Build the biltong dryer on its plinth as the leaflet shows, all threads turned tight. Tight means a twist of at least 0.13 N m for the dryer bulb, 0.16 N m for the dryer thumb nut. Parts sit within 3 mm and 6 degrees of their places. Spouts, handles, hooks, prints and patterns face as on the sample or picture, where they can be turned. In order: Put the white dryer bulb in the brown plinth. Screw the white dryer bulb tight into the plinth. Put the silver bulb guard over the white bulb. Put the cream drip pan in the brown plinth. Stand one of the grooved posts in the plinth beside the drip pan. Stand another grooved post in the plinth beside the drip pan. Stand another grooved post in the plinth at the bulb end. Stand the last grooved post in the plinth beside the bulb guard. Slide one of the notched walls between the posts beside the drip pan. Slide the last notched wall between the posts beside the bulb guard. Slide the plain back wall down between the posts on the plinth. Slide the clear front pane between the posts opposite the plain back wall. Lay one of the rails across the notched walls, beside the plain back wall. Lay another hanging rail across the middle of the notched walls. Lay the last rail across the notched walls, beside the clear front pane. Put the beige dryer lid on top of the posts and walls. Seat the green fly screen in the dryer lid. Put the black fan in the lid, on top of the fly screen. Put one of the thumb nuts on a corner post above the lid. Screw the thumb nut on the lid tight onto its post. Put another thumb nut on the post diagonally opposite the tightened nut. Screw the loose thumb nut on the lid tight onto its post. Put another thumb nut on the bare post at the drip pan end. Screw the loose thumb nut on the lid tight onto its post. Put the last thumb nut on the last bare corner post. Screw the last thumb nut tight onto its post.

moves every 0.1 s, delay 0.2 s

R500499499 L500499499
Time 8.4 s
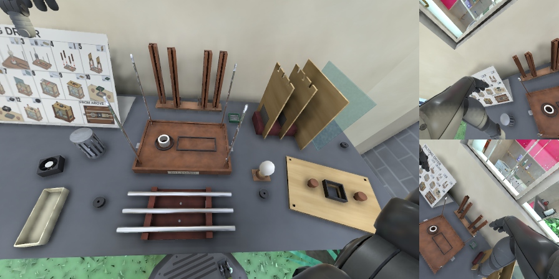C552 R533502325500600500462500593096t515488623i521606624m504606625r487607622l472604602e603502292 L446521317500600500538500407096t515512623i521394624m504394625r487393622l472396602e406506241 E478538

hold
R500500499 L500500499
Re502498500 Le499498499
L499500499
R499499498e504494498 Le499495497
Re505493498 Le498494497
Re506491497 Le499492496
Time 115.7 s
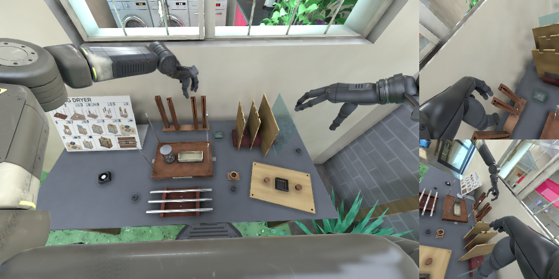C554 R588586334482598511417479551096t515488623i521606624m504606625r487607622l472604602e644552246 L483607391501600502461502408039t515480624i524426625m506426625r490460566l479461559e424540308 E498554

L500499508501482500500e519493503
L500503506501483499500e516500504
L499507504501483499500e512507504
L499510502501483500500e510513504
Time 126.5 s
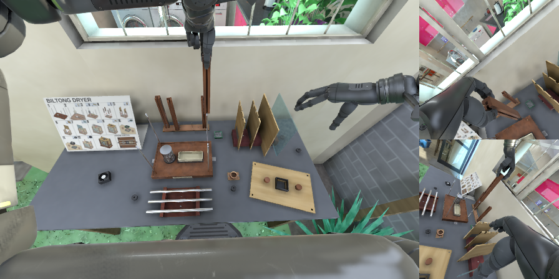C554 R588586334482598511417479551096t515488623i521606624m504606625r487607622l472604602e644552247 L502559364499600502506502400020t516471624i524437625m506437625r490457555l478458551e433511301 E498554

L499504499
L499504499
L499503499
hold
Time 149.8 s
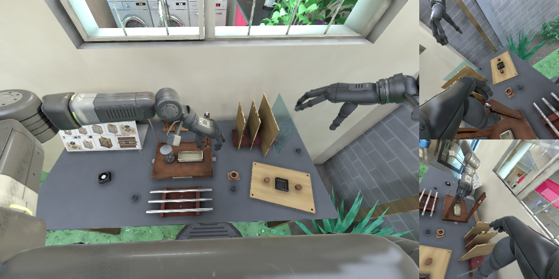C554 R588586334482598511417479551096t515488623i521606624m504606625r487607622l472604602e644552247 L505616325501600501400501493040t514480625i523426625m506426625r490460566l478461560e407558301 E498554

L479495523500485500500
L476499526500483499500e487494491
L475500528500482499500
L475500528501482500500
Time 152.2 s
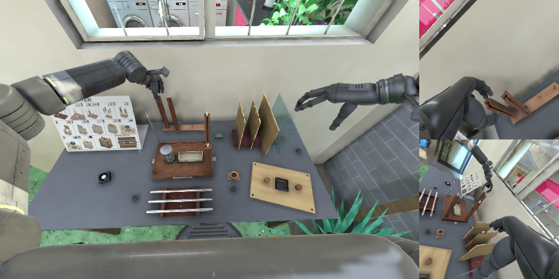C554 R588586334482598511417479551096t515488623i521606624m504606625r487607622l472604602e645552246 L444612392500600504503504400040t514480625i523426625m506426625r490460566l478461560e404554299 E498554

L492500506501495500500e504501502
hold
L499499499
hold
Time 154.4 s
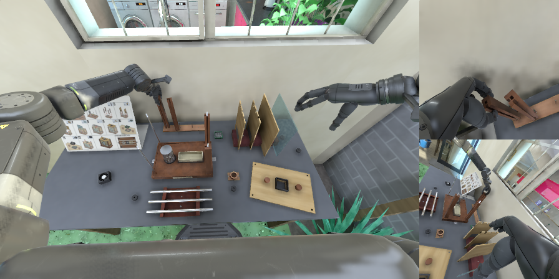C554 R588586334482598511417479551096t515488623i521606624m504606625r487607622l472604602e645552246 L440625398499600504515505401026t515474624i523433625m506433625r490460566l478461560e409560302 E498554

Lt500501500i500501500m500505500
Lt500497499i500502499m500501499r500500499
L499499499t500492498i500503499m500502499r500500498l501499498
Lt501486497i499505499m500503498r500500497
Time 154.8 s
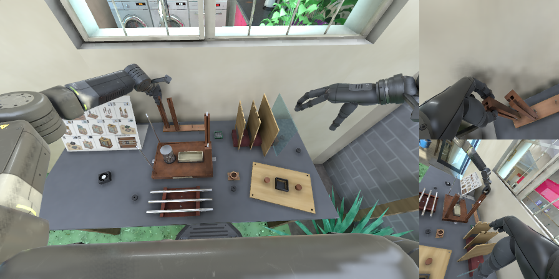C554 R588586334482598511417479551096t515488623i521606624m504606625r487607622l472604602e645552246 L440625398499600505515505401022t515474625i524437626m506437626r490460566l478461560e409560302 E498554

Lt501488497r500500497l501499497
Lt501488497i499507498m500506498r500500497
Lr500500497l500500498
Lr500500497l500500498
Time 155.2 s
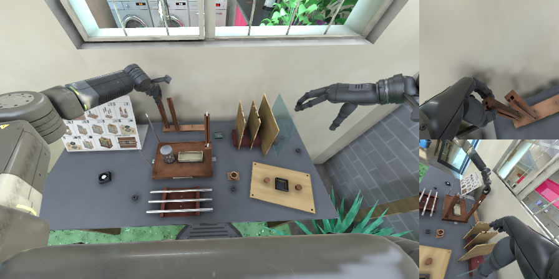C554 R588586334482598511417479551096t515488623i521606624m504606625r487607622l472604602e645552246 L440625398499600504515505401020t515471624i523437626m506437625r490460564l479460557e409560302 E498554

Lr500500497l500500498
L499498499
L499492499r500499497l500499498
L499484499
L499477499
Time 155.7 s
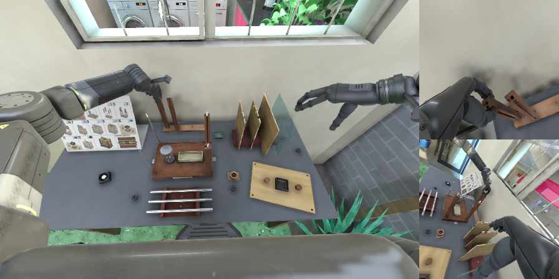C554 R588586334482598511417479551096t515488623i521606624m504606625r487607622l472604602e645552246 L440625398499600504515504401019t515472624i524437626m507437625r490460560l479460554e409560302 E498554

L499473499r500499498l500499498e497485499
L499476499
L499484499
L500492499r500498499
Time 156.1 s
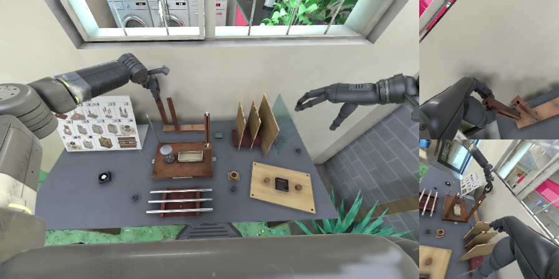C554 R588586334482598511417479551096t515488623i521606624m504606625r487607622l472604602e645552246 L440615398499600505515505401019t515472624i524437626m507437625r490459557l478459552e408555301 E498554

hold
hold
hold
L498497498
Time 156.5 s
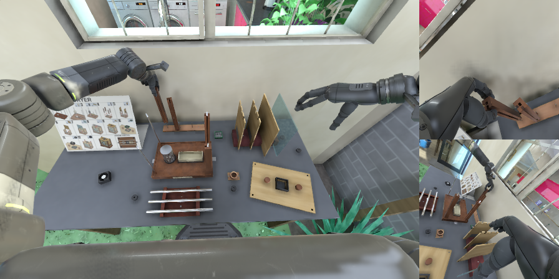C554 R588586334482598511417479551096t515488623i521606624m504606625r487607622l472604602e645552246 L440612398499600504515504401019t515472624i524437626m507437626r490457556l478458551e408554301 E498554

L496495497500499500500
L493492495500498500500
L489487492500496500500
L483481488500494500500
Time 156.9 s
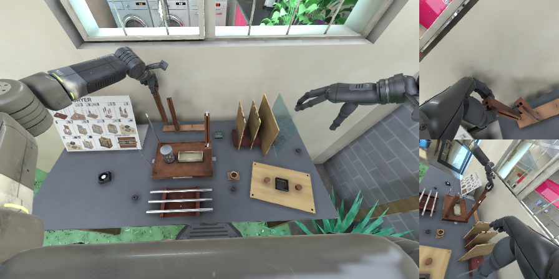C554 R588586334482598511417479551096t515488623i521606624m504606625r487607622l472604602e645552246 L439611397499600504516504401019t515472624i524437626m507437625r490457556l478458551e407553301 E498554

L480475484500492500500
L477469481500490500500t502489497
L477465478499488500500e484480486
L481462476499487500500
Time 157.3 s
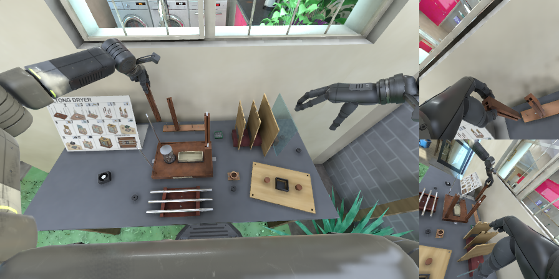C554 R588586334482598511417479551096t515488623i521606624m504606625r487607622l472604602e645552246 L432602392498600504526505404019t515472624i524437626m507437625r490457556l478458551e402549297 E498554

L485459475500487500500
L492459474500486500500
L499459473499486500500
L506459473499486500500e501477495
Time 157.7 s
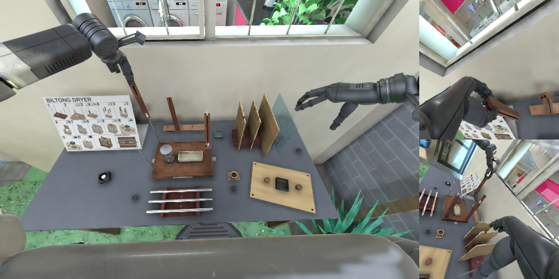C554 R588586334482598511417479551096t515488623i521606624m504606625r487607622l472604602e645552247 L425585382498600504545505411019t516472624i524437626m507437625r490457556l478458551e395541290 E498554

L513460473499487500500
L518463475499488500500
L519468478499489500500
L518473481499491500500
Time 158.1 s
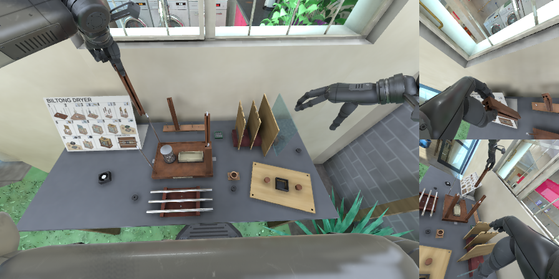C554 R588586334482598511417479551096t515488623i521606624m504606625r487607622l472604602e645552247 L428569370497600504562504422019t516472624i524437626m507437625r490457556l478458551e395533288 E498554

L516478485499493501500
L512484489499495501500
L507489492500497500500
L503493495500498499500
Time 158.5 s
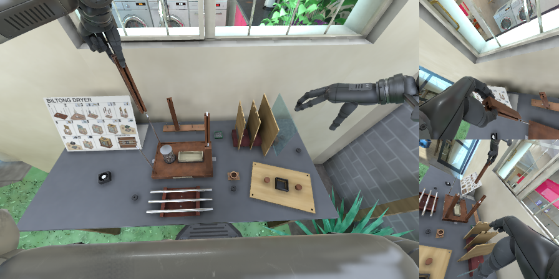C554 R588586334482598511417479551096t515488623i521606624m504606625r487607622l472604602e645552247 L436558363496600503571505430019t516472624i524437626m507437625r490457556l478458551e399526289 E498554

L501496497
L500499498
L499502499
L498503499
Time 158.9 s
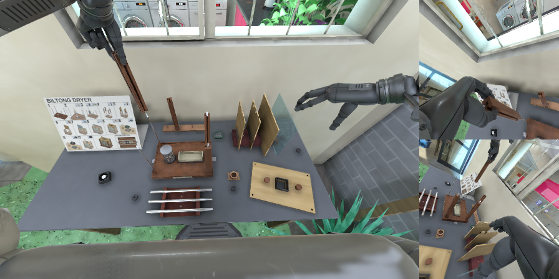C554 R588586334482598511417479551096t515488623i521606624m504606625r487607622l472604602e645552247 L438556361497600502573504432019t516472624i524437626m507437625r490457556l478458551e401524290 E498554

L498503499
L499503499
L499503499
hold
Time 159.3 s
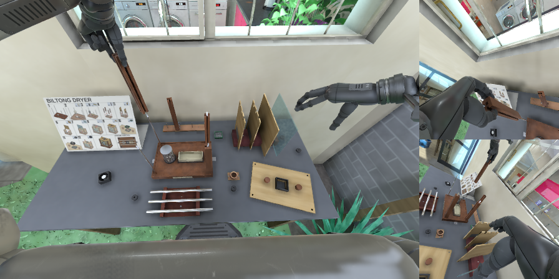C554 R588586334482598511417479551096t515488623i521606624m504606625r487607622l472604602e645552247 L438557361497600502573504432019t516472624i524437626m507437625r490457556l478458551e400525290 E498554

hold
hold
L499500499e501496499
L500501498
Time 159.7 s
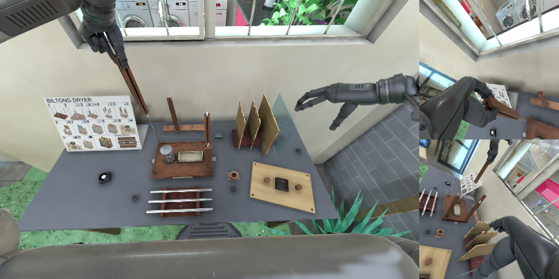C554 R588586334482598511417479551096t515488623i521606624m504606625r487607622l472604602e645552247 L438558361497600502573504432019t516472624i524437626m507437625r490457556l478458551e400525290 E498554

L501502498
L500503498
L499504499
L499504499
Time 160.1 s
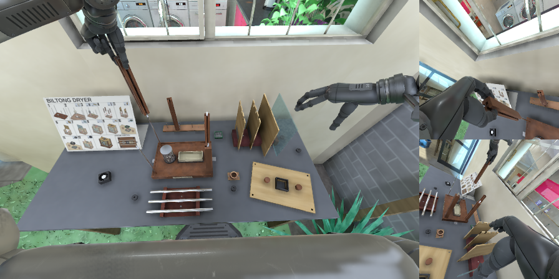C554 R588586334482598511417479551096t515488623i521606624m504606625r487607622l472604602e645552247 L439559361497600502573504432019t516472624i524437626m507437625r490457556l478458551e400525290 E498554

L499504499
L499504499
L499504499
L499504499
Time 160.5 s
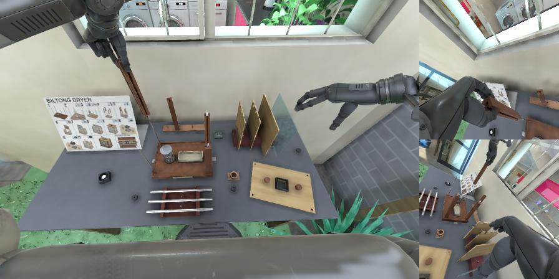C554 R588586334482598511417479551096t515488623i521606624m504606625r487607622l472604602e645552247 L439561361497600502573504432019t516472624i524437626m507437625r490457556l478458551e400526290 E498554

hold
L499500499
hold
hold
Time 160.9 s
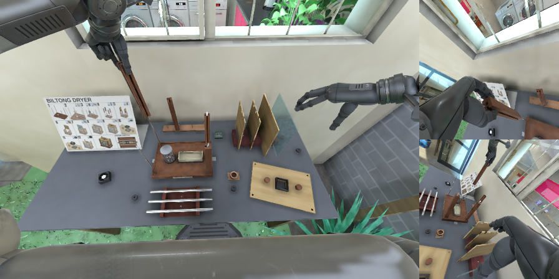C554 R588586334482598511417479551096t515488623i521606624m504606625r487607622l472604602e645552247 L439563361497600502573504432019t516472624i524437626m507437625r490457556l478458551e400527290 E498554

L498505499t501480494i499510497m499509496r499501501l501500501
L498511499t502469488i498516494m499515493
L498516499t503466486i497518493m499516492
L498517499500499499500i497518493m499517492r500499500
L498518499500495499500r500499499l500500499
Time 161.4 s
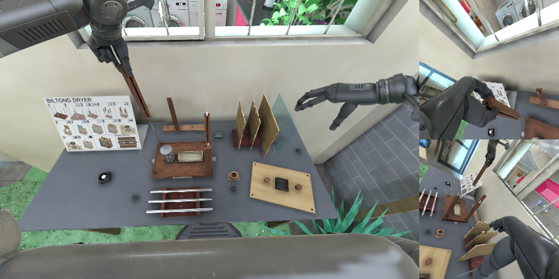C554 R588586334482598511417479551096t515488623i521606624m504606625r487607622l472604602e645552247 L439565361497600502573504432018t515471624i524438625m506438625r490458557l478458552e399528290 E498554

L498519499500490500500
L499522499500487500500
L499524499500484500500e510506510
L499526499500483500500e512503510
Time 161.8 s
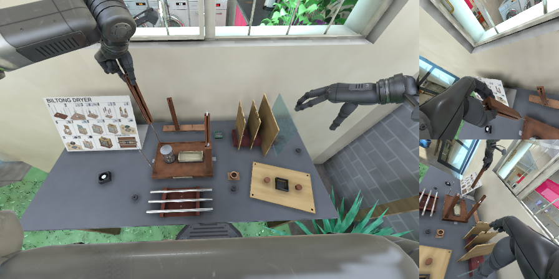C554 R588586334482598511417479551096t515488623i521606624m504606625r487607622l472604602e645552247 L438574361497600502578503438018t515471624i524438625m506438625r490457556l478458551e400532292 E498554

L499526499500483500500e514500510
L499527499500483500500e515499510
L499525499500483500500e516501511
L499527499500482500500t505466485e516501510
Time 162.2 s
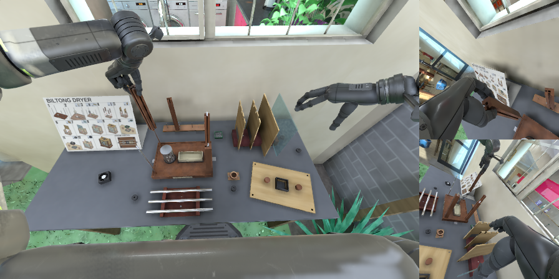C554 R588586334482598511417479551096t515488623i521606624m504606625r487607622l472604602e645552246 L438586361497600501591503459018t515471624i524438625m506438625r490457556l478458551e404533296 E498554

L498526499500483500500e516503510
L498525499500484500500e514509510
L499526498500485500500e511515509
L499529498499488499500e509518508
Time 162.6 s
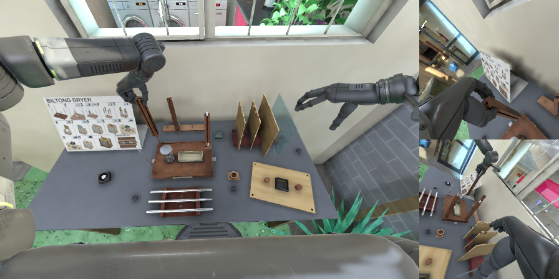C554 R588586334482598511417479551096t515488623i521606624m504606625r487607622l472604602e645552246 L438598361496600500599504485017t515470624i524438625m506438625r490457556l478458551e411534301 E498554

L499529499498493498500e507516506
L500525498498497497500e504513504
L499519498498499498500e500512501
L499513498e501508501
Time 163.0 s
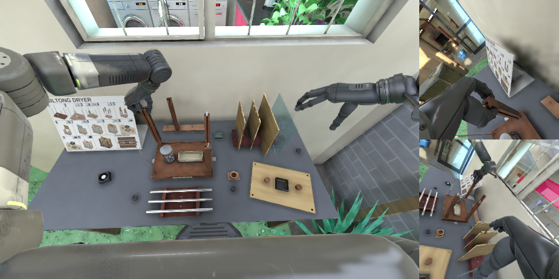C554 R588586334482598511417479551096t515488623i521606624m504606625r487607622l472604602e645552246 L438611360498600498600502503017t516470624i524438625m506438625r490457556l478458551e415541305 E498554

L500509498
L500507498
L499507498
L499506498501501500500
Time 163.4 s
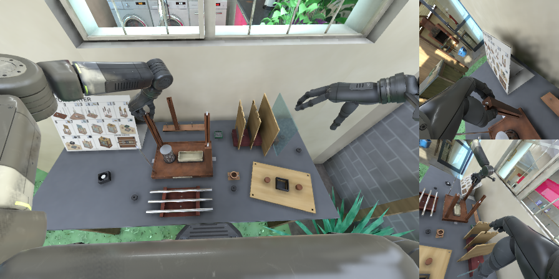C554 R588586333482598511417479551096t515488623i521606624m504606625r487607622l472604602e645552246 L438617360499600496600501504017t517471624i524438625m506438625r490457556l478458551e416544305 E498554

L499505498
L499503499502500502500
L499501499503500503500
hold
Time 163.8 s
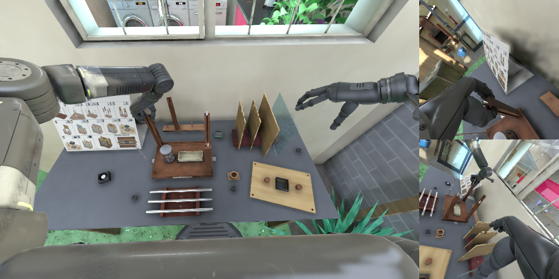C554 R588586333482598511417479551096t515488623i521606624m504606625r487607622l472604602e645552246 L438620360499600497600501503017t517471624i524438625m506438625r490457556l478458551e416546305 E498554

hold
hold
hold
Lt502474490i497514495m499512494
Lt500491498i499505499m500504499
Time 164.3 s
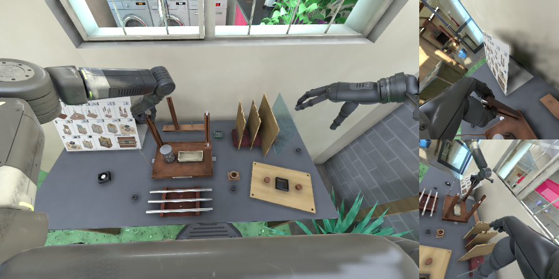C554 R588586334482598511417479551096t515488623i521606624m504606625r487607622l472604602e645552246 L438621360496600500600504503017t516471624i524438625m506438625r490457556l478458551e416546306 E498554

Lt500501500i500499500m500499500
L499500499t500501500
Lt500501500i500498500m500498500
Lt500501500i500498500m500498500
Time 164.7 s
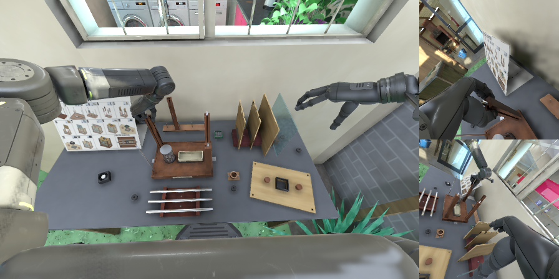C554 R588586334482598511417479551096t515488623i521606624m504606625r487607622l472604602e645552246 L438620360496600500600504503021t516473625i524436626m506437626r490457556l478458551e416546306 E498554

Lt500504500i500494500m500494500r500501501l500501501
L499499499t499509500i500491500m500490500r500500503
Lt499507500r500501504l501502505
Lt499504500r500503504l501501504
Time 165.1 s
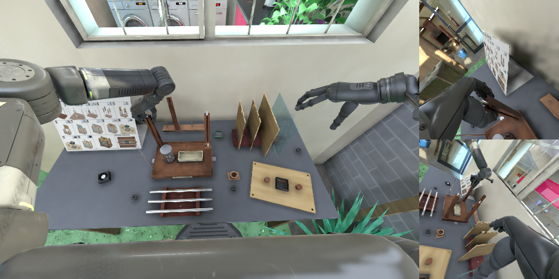C554 R588586334482598511417479551096t515488623i521606624m504606625r487607622l472604602e645552246 L438621360496600500600504503028t516476624i524432626m506433625r490458556l478459551e416547306 E498554

Lr500502506l501502504
Lr500500504l500500504
Lt500499500r500499504l500500504
Lr500500502l501500502
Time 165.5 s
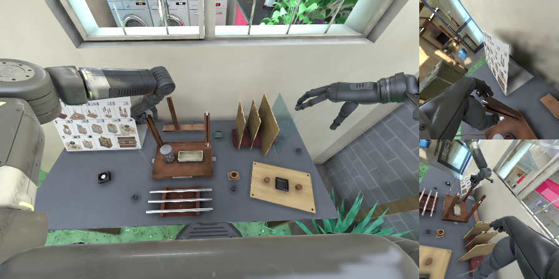C554 R588586334482598511417479551096t515488623i521606624m504606625r487607622l472604602e645552247 L438621360496600500600504503040t515481625i524426626m506426626r490460563l479461556e416547306 E498554

Ll501500501
Lr500501501
hold
L499498499
L499492499
L499484499
L500477501500503500500
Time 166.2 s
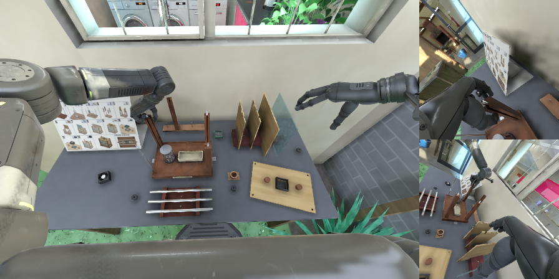C554 R588586334482598511417479551096t515488623i521606624m504606625r487607622l472604602e645552246 L438620360496600500600504503039t515480624i524426626m506426626r490460566l479461559e416546306 E498554

L502474505500506500500
L505481509500511500500
L507491513500515500500
L507498515500517500500e504494501
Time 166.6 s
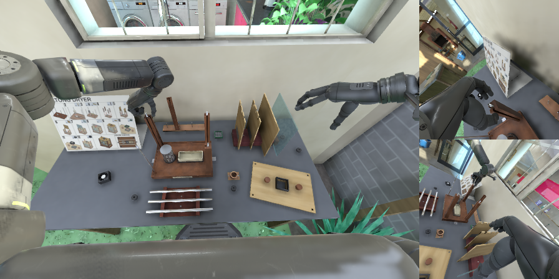C554 R588586334482598511417479551096t515488623i521606624m504606625r487607622l472604602e645552246 L438612362496600500600504499039t515480624i524426626m506426626r490460566l479461559e416542305 E498554

L507500516500518500500
L507500516501518500500
L508501515501518500500
L508500515501518500500
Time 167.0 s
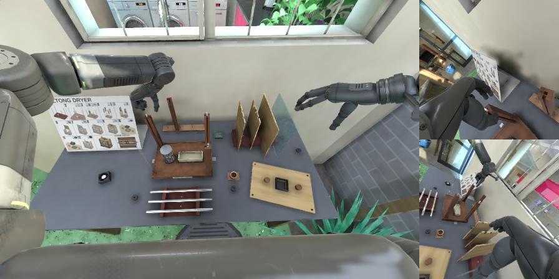C554 R588586334482598511417479551096t515488623i521606624m504606625r487607622l472604602e644552246 L442611368496600500597504474039t515480624i524426626m506426626r490460566l479461559e417540306 E498554

L508500515500518500500
L507500515500518499500
L507500515501518499500
L507500516501518500500e501498500
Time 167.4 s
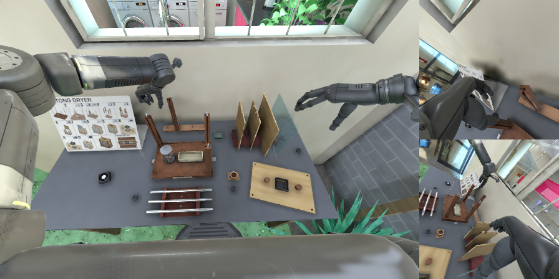C554 R588586334482598511417479551096t515488623i521606624m504606625r487607622l472604602e645552246 L445611376496600501586504449039t515480624i524426626m506426626r490460566l479461559e418541306 E498554

L507500516501518500500
L508499515501518500500
L507500515500518500500
L507500515500518500500
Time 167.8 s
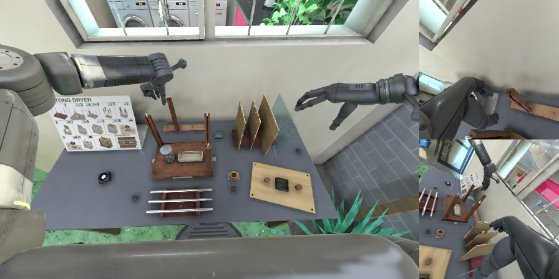C554 R588586334482598511417479551096t515488623i521606624m504606625r487607622l472604602e645552246 L449611383497600503568504427039t515480624i524426626m506426626r490460566l479461559e418541306 E498554

L507500515501517499500
L506500512501514499500
L504499509500512500500
L503499506500509500500
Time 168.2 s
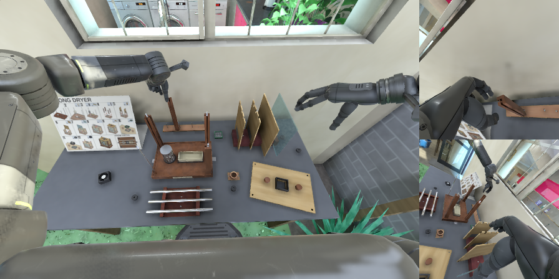C554 R588586334482598511417479551096t515488623i521606624m504606625r487607622l472604602e645552246 L453612391498600503546504411039t515480624i524426626m506426626r490460566l479461559e418543306 E498554

L502499504501506499500
hold
L499499500
hold
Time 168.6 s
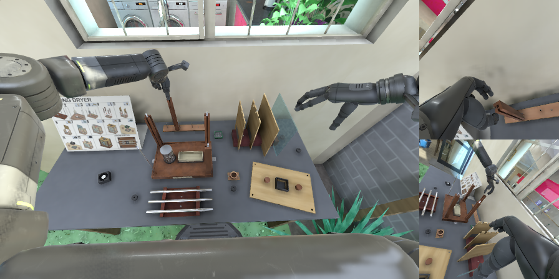C554 R588586334482598511417479551096t515488623i521606624m504606625r487607622l472604602e645552246 L454612394499600504533504406039t515480624i524426626m506426626r490460566l479461559e418545306 E498554

hold
L499506499500500500500
L500514499e504505502
L500520499e505507503
L499523499
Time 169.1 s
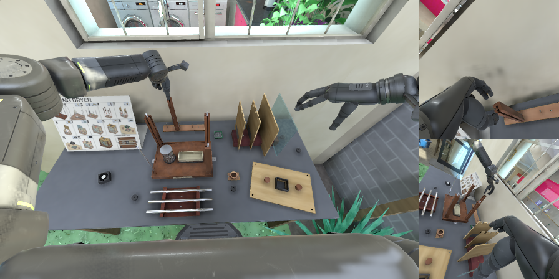C554 R588586334482598511417479551096t515488623i521606624m504606625r487607622l472604602e645552246 L454613395499600504532504405039t515480624i524426626m506426626r490460566l479461559e418545306 E498554

L499520498
L499513499
L499507499
hold
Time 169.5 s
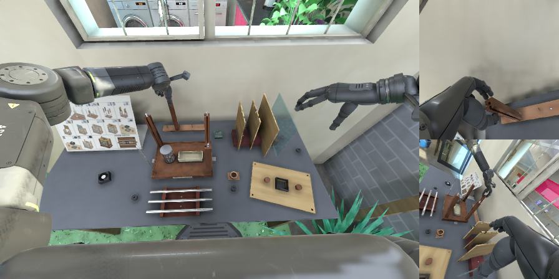C554 R588586334482598511417479551096t515488623i521606624m504606625r487607622l472604602e644552246 L455622394499600504532504406039t515480624i524426626m506426626r490460566l479461559e419549307 E498554

hold
Lt500497500i499504500m500503500
Lt500495500i499506500m500505500
Lt500495500i500506500m500505500
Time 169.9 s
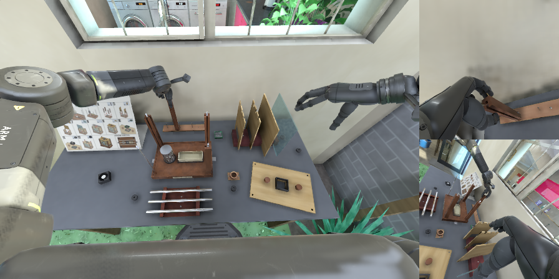C554 R588586334482598511417479551096t515488623i521606624m504606625r487607622l472604602e645552246 L455625395499600504532504406039t515480624i524426626m506426626r490460566l479461559e420551308 E498554

Lt500495500i500506500m500505500
Lt500496500i500506500m500505500
Lt500496500i500506500m500505500
Lt500495500i500506500m500506500
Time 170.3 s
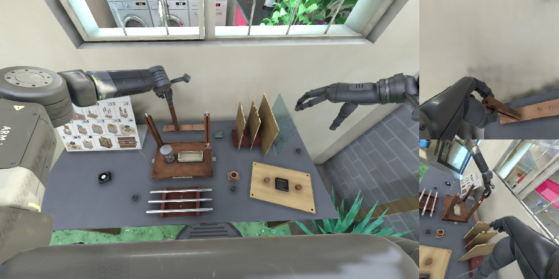C554 R588586334482598511417479551096t515488623i521606624m504606625r487607622l472604602e645552246 L455624395499600504532504406026t515474625i524434626m506432626r490460566l479461559e420551307 E498554

Lt499500500i500501500m500506500
Lt500498499i500503499m500501499
Lt500493498i499505498m500501498r500500499
Lt501487497i499506498m500502498r500500497l500500498
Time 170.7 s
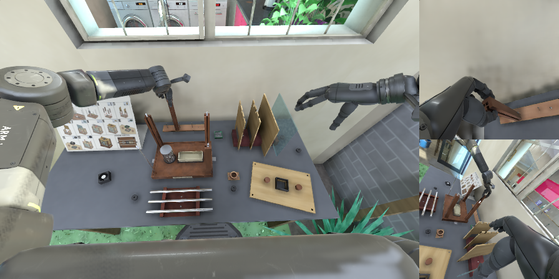C554 R588586334482598511417479551096t515488623i521606624m504606625r487607622l472604602e645552246 L455624395499600504532504406022t515474625i524437626m506437626r490460566l479461559e420551308 E498554

Lt501486496i499507498m500505498
Lt502487497r500500497l501500497
Lr500500497
Ll501499498
Lr500500497l500500498
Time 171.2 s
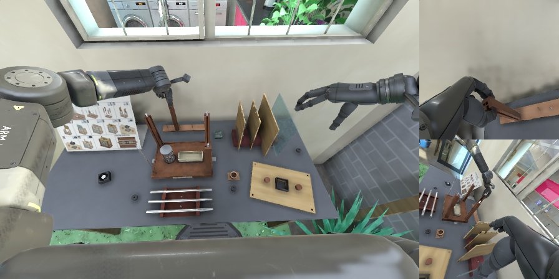C554 R588586334482598511417479551096t515488623i521606624m504606625r487607622l472604602e645552246 L455625395499600504532504406019t515472624i524438626m506437625r490460563l479461557e420551307 E498554

hold
L499497499r500499497l500500498
L499492499
L499485499
L499477499t502488497r500499498l500499498
L499472499
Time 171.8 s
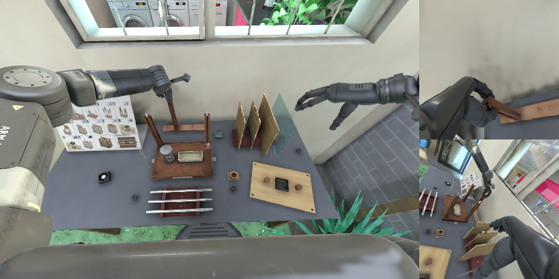C554 R588586334482598511417479551096t515488623i521606624m504606625r487607622l472604602e645552246 L455623394499600504533504406019t515472624i524438626m506437625r490460558l479460553e419550307 E498554

L499477498
L499484499r499499499l500499499e500490499
L499492499
hold
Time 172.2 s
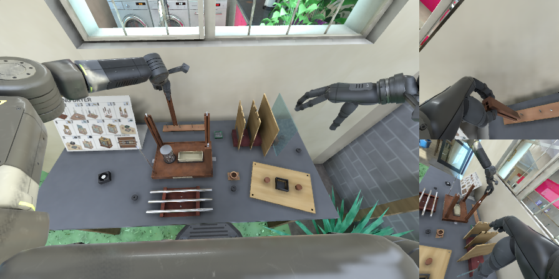C554 R588586334482598511417479551096t515488623i521606624m504606625r487607622l472604602e645552246 L455614394499600504532504406019t515472624i524438626m506437625r490459557l478459551e418546306 E498554

hold
hold
hold
L499498499500501500500
